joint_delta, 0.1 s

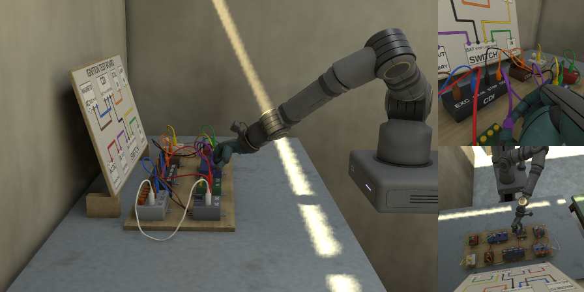R joints -65 56 -60 117 -13 -4 131, 567 16 76, 61 21 -77, 33 -94 1, 3, tips 15 27 90, 15 48 92, 5 38 52. Torso joints 521. Base. Camera 535 1271 470, 1 -97 -26, -100 -1 1

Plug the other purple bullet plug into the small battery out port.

R509519510485509499505497t501515492i503486491m500500501 B500500500
